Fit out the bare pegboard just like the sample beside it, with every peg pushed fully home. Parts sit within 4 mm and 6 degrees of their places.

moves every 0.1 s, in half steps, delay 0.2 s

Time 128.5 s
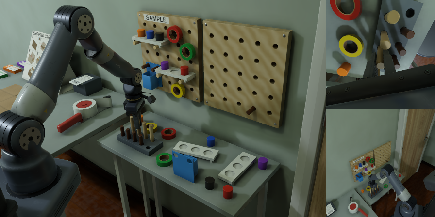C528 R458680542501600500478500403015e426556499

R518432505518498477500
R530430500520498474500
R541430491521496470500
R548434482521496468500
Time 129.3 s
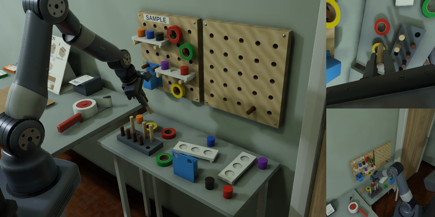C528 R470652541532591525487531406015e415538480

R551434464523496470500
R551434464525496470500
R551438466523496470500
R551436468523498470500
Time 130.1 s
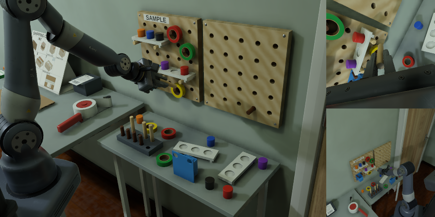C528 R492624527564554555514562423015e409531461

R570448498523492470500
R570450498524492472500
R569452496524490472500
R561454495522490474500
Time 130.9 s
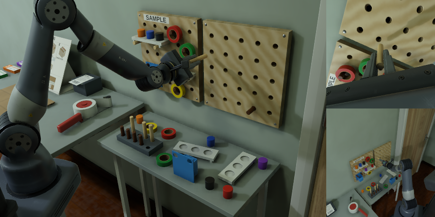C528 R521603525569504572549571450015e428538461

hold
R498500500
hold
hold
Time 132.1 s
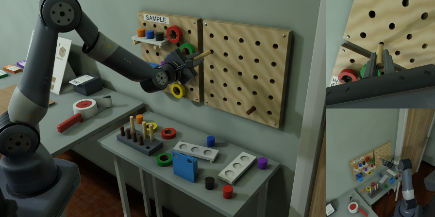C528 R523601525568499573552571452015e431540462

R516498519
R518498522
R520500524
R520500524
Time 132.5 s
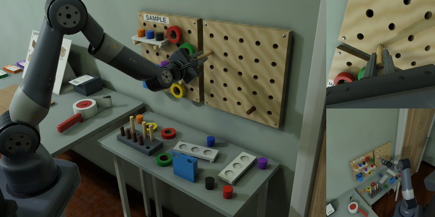C528 R527602529568500573552571452015e433542464

hold
R509498513
hold
hold
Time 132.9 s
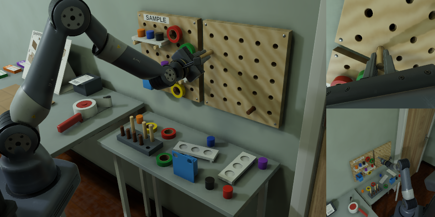C528 R529602531568500573552571452015e435543465

R503498506
R500498502502500500511
hold
R500498502
hold
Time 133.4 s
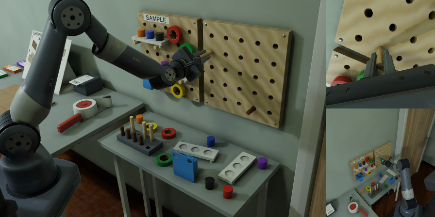C528 R529602531568500573552571452016e435543465

R494498496
R483498483
R470498469
R461500461
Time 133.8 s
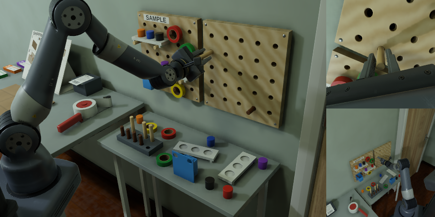C528 R529602531568499573552571453026e435543465

R457504460498500502500
R458518478491500507500
R458534501483500513500
R456554518476502518500
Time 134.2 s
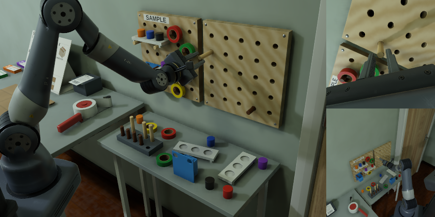C528 R523602525568500573552571453026e430539461

R450570528472502522500
R447574532472500522500
R449574532472500524540
R447576532470502526540
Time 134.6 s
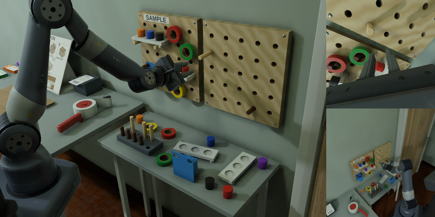C528 R512614526567521571542568440026e424536462

R449576532470502524540
R451576534472500524540
R455576536472500524535
R457574537472500524500
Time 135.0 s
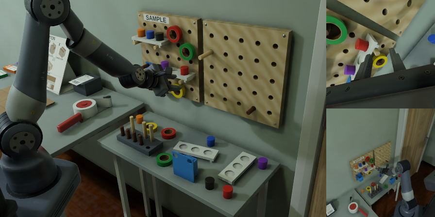C528 R500630533562547563530560426044e421536468

R459576541470500524500
R460578543470502522500
R458582545470504522500
R458584547470506520500
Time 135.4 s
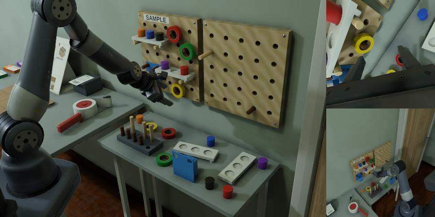C528 R491647541551570549520546414079e422540477

R454584546468506517500
R452586544468506517500
R451586540468506519500
R451582534470506520500
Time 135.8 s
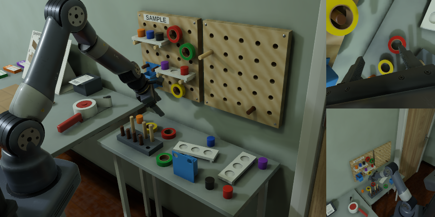C528 R483663550543585532512529405079e425550493

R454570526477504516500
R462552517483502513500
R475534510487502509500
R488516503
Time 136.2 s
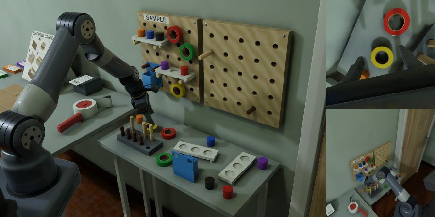C528 R471684559530595507505505400079e425564508

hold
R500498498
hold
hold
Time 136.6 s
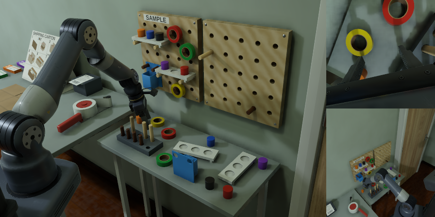C528 R468689561526597501504500400079e425569512

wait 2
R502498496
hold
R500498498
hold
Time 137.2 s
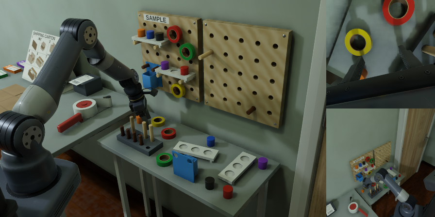C528 R468689561526597501504500400079e425569512

hold
R503494506500494494500
R509490515503488488500
R512490523503484482500
R518492530504480478500
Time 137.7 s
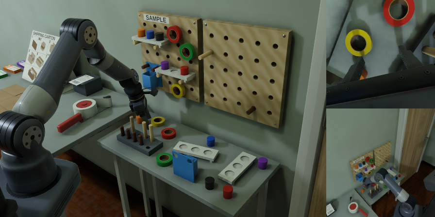C528 R468688561528596502506500400079e425569512

R523498534504478478500
R527502534504480480500
R524502526503484484500
R517502517503488488500
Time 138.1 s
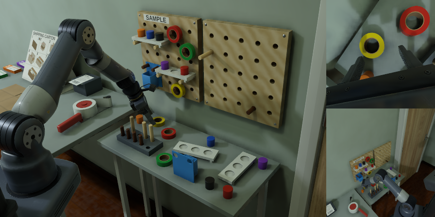C528 R471687567539592508518501402079e423570514

R507500509501494492500
hold
hold
R500498498
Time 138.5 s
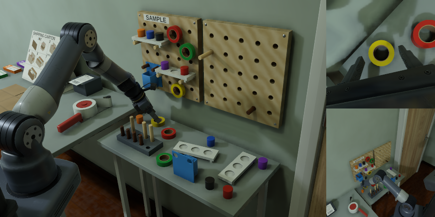C528 R476688572547587515529500404079e423573516

R502500498
R506514498
R508526499
R508530499502500500500
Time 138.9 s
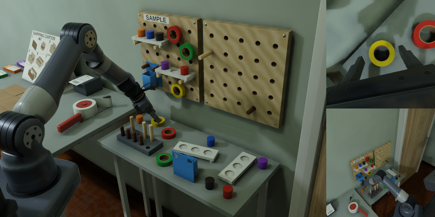C528 R476688573548586514529500404079e423573516

R508526501
R504516498
hold
hold
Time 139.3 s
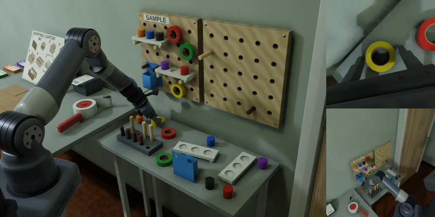C528 R478695573548586515529500404079e425578517

hold
R500498498500500500460
R500498498500500500460
R500498500500500500460
R500498500500500500460
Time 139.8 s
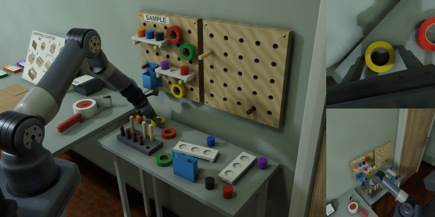C528 R478695573548586515529500404079e425578518

R498498498500500500490
R498498498500500500490
R500496498500500500490
R500484494502500502500
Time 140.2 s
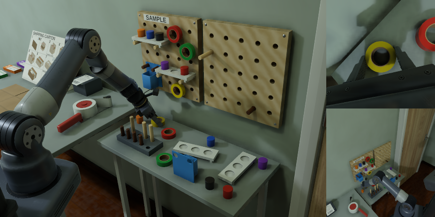C528 R478695573548586515529500404063e425579518

R499468486506500502500
R501458468514502505500
R508454450519506510500
R527452440527510510500
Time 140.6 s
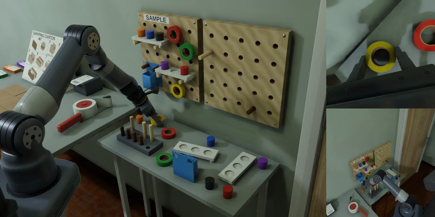C528 R478690571547587518529504404063e425575516

R545452436531512511500
R558456435534514507500
R565462439532516503500
R569466441532516501500
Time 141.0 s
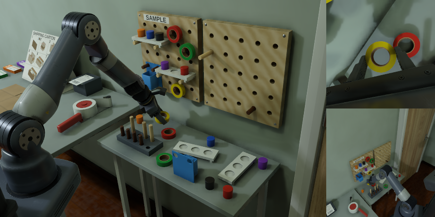C528 R486680558542585533520526406063e430563503

R571468444534516499500
R571468440534516497500
R567468441532518497500
R565468443531520494500
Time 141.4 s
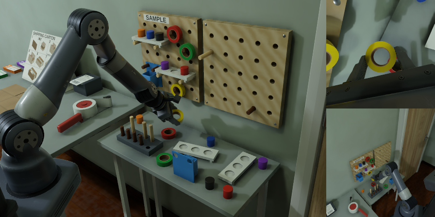C528 R499674547545576546510547412063e439558490

R561468443531520492500
R557470442531520492500
R555472446529522492500
R552474448529522490500
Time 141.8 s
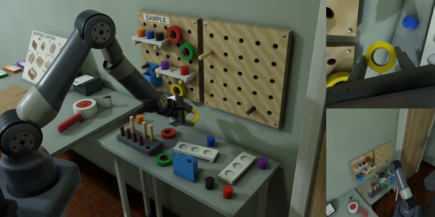C528 R513667535555562556500567425063e446558480

R550474448527522490500
R548476448527524490500
R546476448527524488500
R546474448527524488500
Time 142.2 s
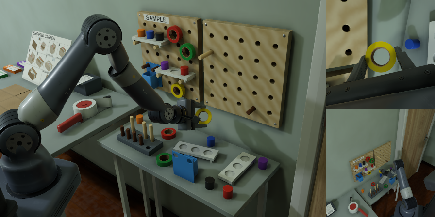C528 R525662523568546557494581442063e451560474

R546474448527524488500
R546474448527524488500
R547476446529524490500
R545476445529522490500
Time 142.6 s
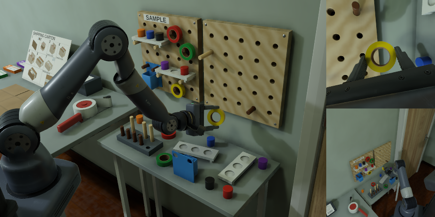C528 R538656510583526550492593464063e456563470

R544474447527522488500
R550476456527522488500
R553478464525522490500
R548482478519516492500
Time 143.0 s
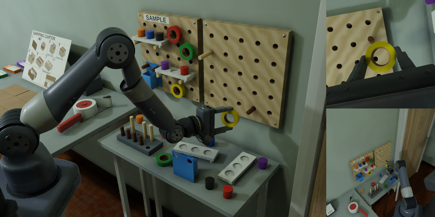C528 R548650499592509539496599486063e460568466

R537488491512510495500
R518492497508506497500
hold
R498498500
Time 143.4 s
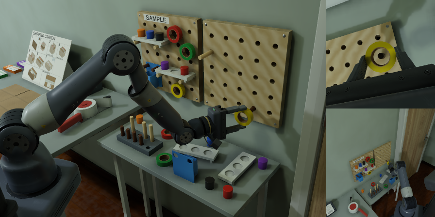C528 R558647495595501530500600499063e463573466

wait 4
R496498502
hold
hold
hold
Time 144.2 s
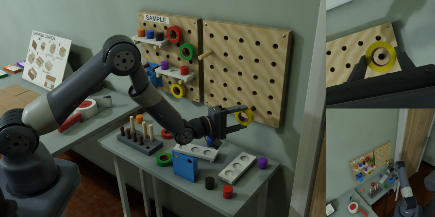C528 R558647495596500529500600500063e463574467

R509500509
R520500520500500502500
R526500526
R526500526
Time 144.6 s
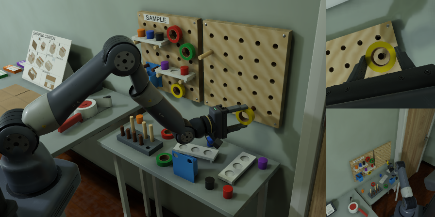C528 R560648497596500529500600500063e464574467

R520506524
R515512517
R507506509
hold
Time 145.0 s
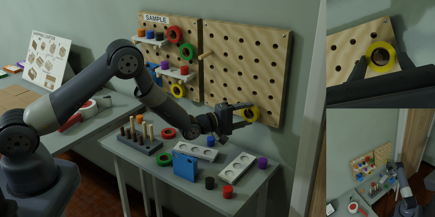C528 R565649502596501529499600500063e465578470

R498498500
hold
R498498500500500500510
hold
hold
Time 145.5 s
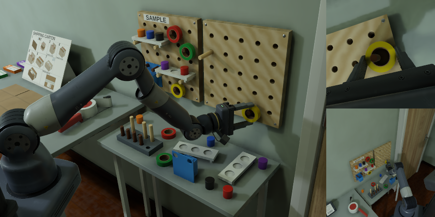C528 R566650503596501529499600500063e465580471

hold
R496498496
R485498485
R474498476
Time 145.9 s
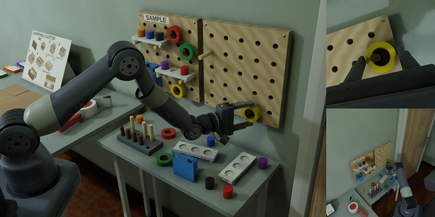C528 R566649503596501529499600500073e465579471

R466500479498498504500
R463504489495496512500
R456508502492496519500
R447512516490494527500
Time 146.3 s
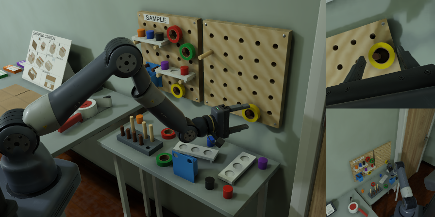C528 R560650499595504530496600499073e464576469

R442514525487492531500
R440514527487490533500
R438514527487490533500
R438514525487492531460
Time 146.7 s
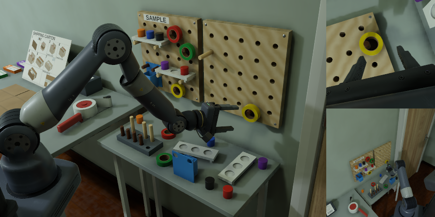C528 R550652502592523533479597492073e458566469

R436514527487492533460
R436514527487492533460
R434514527487492533467
R431514528487492533500
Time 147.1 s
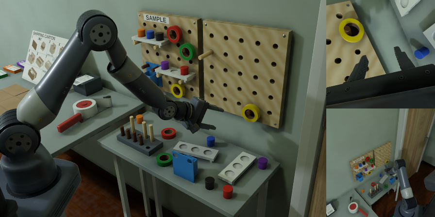C528 R536656507581547535457588480061e449556470

R429512528485494533500
R429512528485494533500
R427512528485494531500
R428510526485494531500
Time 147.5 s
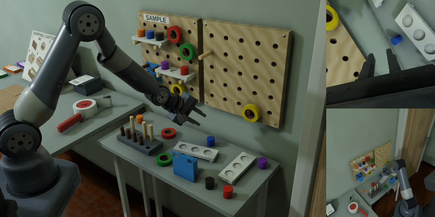C528 R521659513564569533438572469028e441550472

R427510528483496531500
R423510528483496533500
R424510526483496531500
R423510528481496531500
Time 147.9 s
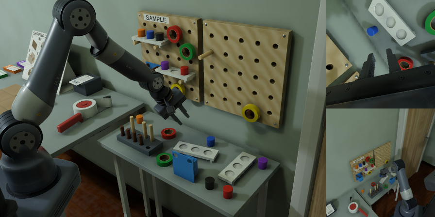C528 R503662520542588524424548457028e434546475

R423510528481496531500
R422510526481496531500
R424514524481496531500
R432516522484498527500
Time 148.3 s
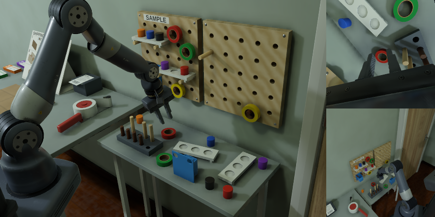C528 R486664525520597512417523450028e431546481

R446518518488498521500
R463516511493498513500
R484510505495500508500
hold
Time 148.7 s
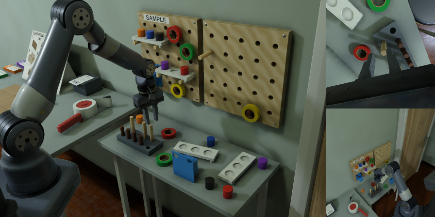C528 R473668530502600501415502447028e430549487

hold
R500498498
hold
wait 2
R500500498
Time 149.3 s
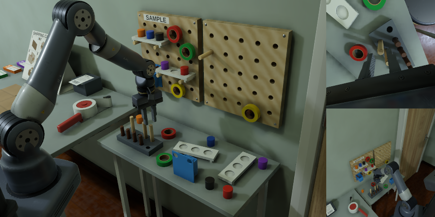C528 R472669530500600499415500447028e430550489

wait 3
R498512498
R498528496502498500500
R500542498
R500544498
R498540500
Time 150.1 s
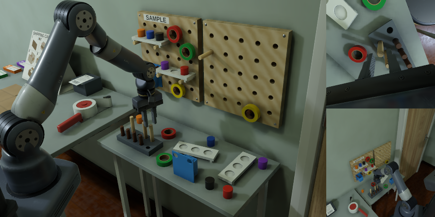C528 R472671530500600500415500447028e431552489

R498530500
R500516500
R500504498
hold
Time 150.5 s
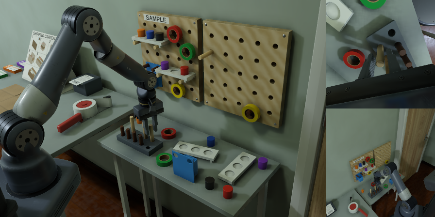C528 R472681530500600500416500446028e435556493

hold
R500498500500500500472
hold
hold
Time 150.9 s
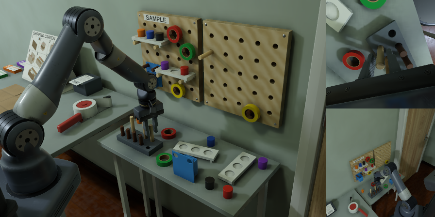C528 R472681530500600500416500446028e435557493

hold
R498496498
R498480498
R500464498500502498500
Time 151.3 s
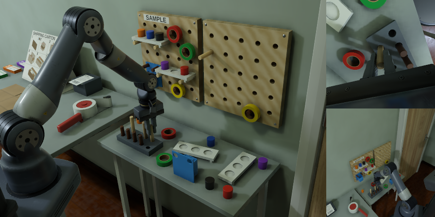C528 R472681530500600500416500446015e435557493

R508460499502502494500
R516466495507500489500
R531470491512502479500
R543472488514502471500
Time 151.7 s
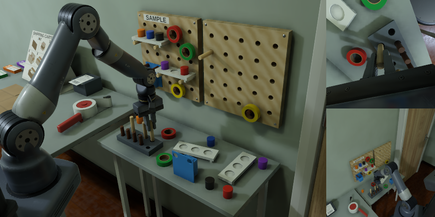C528 R472675530502600501415502447015e432553490

R549474486517502469500
R553474486517504469500
R553474484519504469500
R556474483520502472500
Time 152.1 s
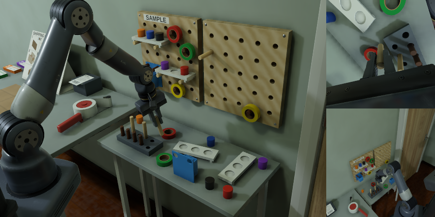C528 R480670528518598510417520449015e430548485

R553472484522500472500
R553472484522500472500
R549474484524500474500
R549474484524500474500
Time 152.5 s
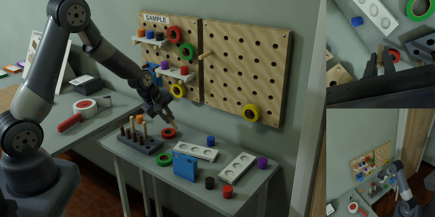C528 R492665525539589524423546456015e430545479

R554470480524500474500
R554468476522500474500
R556466475524500474500
R558464475526498474500
